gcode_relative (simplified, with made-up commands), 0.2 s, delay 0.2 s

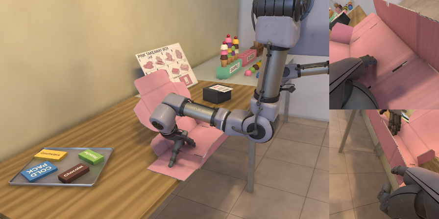R 183 -269 810, -5 -5 -100, 72 69 -7, 0, tips 33 78 95, 30 140 101, 5 40 63, -11 37 59, -27 36 54. L 382 152 779, 1 9 -100, -4 100 9, 96, tips 13 26 116, 30 -140 100, 5 -154 101, -20 -142 101, -44 -120 88. Base. Camera -138 1013 1387, 52 -77 -37, -84 -53 -6

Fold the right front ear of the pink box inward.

T1 G91 G1 X29.0 Y-2.1 Z4.2 A0.7 B-0.3 C1.8 S0.6
